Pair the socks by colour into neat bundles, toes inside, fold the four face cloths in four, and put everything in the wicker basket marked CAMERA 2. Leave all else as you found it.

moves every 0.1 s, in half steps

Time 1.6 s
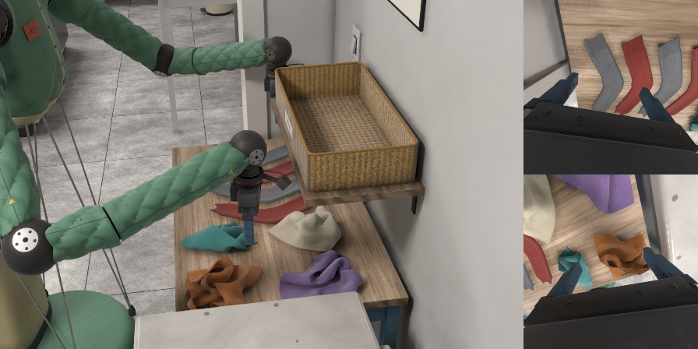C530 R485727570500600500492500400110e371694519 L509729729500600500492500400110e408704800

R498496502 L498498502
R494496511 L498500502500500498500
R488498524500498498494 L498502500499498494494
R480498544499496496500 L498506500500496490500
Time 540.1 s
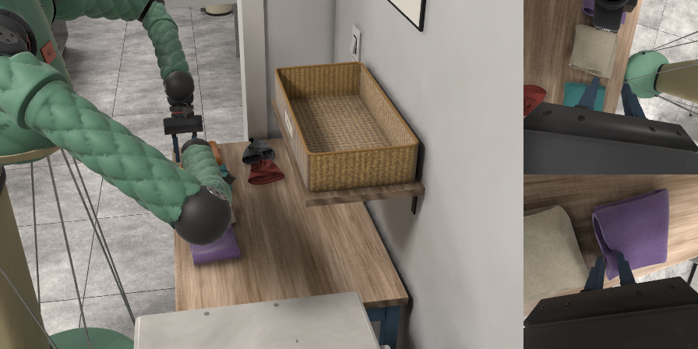C530 R451762619505596472516472405023e460676514 L438731664504593462401500489040e399655802

R496484512514500502500
R500476504518500502507
R502464496520500502500
R502456492520500504500
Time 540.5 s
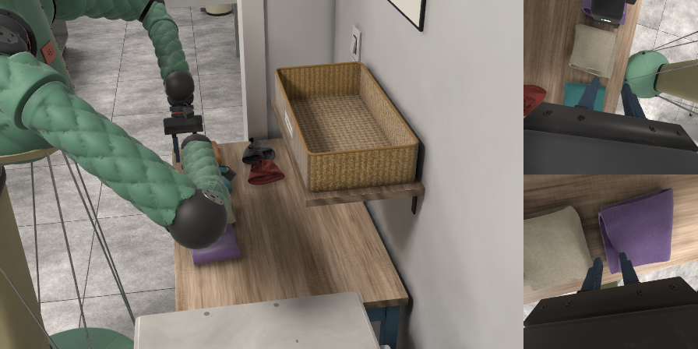C530 R451757621503599484517484403030e457674507 L438732664504593462401500489040e399655802

R502456492516500504500
R502466494512500502500
R502480496
R500494498502500500500
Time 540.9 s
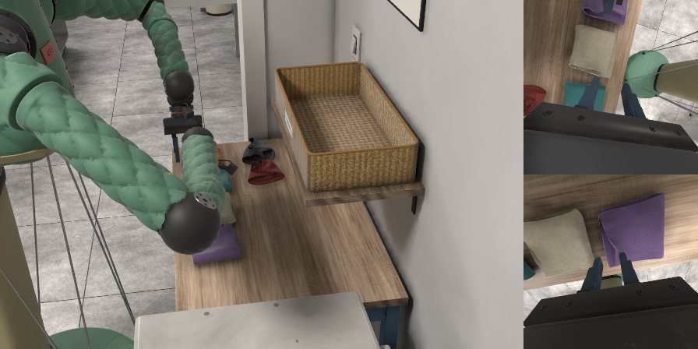C530 R452750620501600493517493402030e455671500 L438732664505593462401500489040e399655802

hold
R498498498
R498498494500500500504
R504500478504500500500e494486478
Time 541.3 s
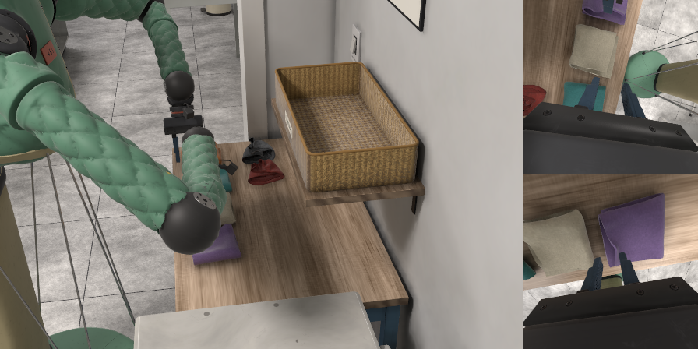C530 R452750620501600493517493402031e455671500 L438732664504593462401500489040e399655802

R510502460510498502509
R516506438516496504500
R518512426520496504506
R520516424522496504500
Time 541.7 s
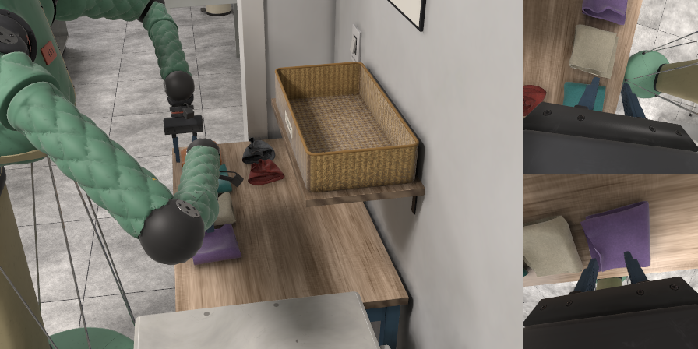C530 R456752608499600503519503402046e446666485 L438732664504593462401500489040e399655802

R518518434522496504505e444472424
R514522448522496504500e452478442
R512524460520496502500e460484456
R508530470512496502500
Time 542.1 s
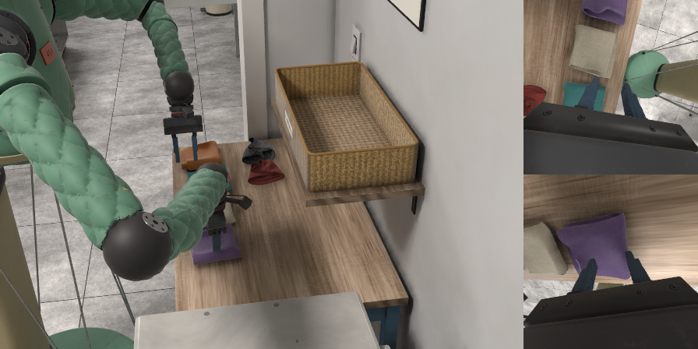C530 R459757597496598519522519404051e435661471 L438731663505593463401500489040e399655802

R504534478
R504534486502500500500
R500530492
R498524496
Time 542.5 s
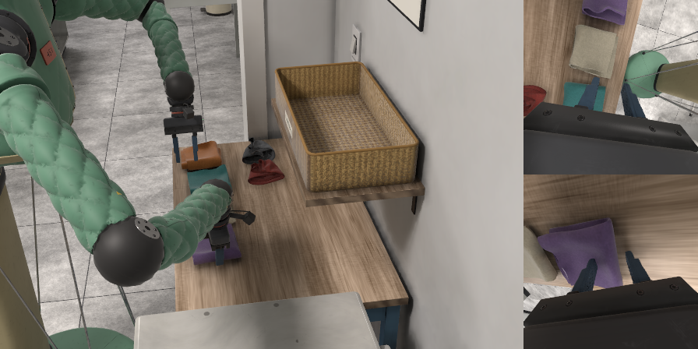C530 R460765593495598521522522405051e432662469 L438732663504593463401500489040e399655802

R498516500500500500496
R498510502502500500500
R498504504504500500489
R496502506508500502500
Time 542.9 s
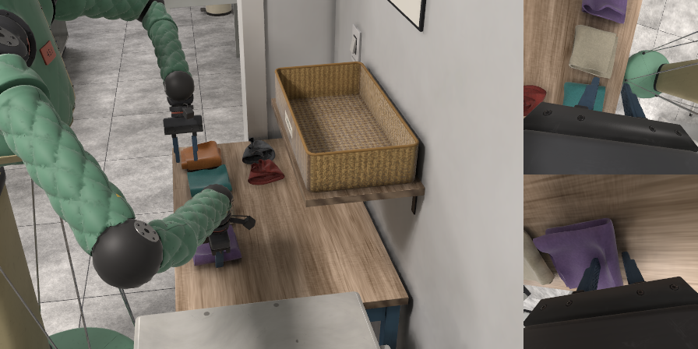C530 R460767593495597523523523405039e432664469 L438731663504593463401500489040e399655802

R496502510512500502492
R496502510516500504500
R496502508518500504492
R494504512524500506500
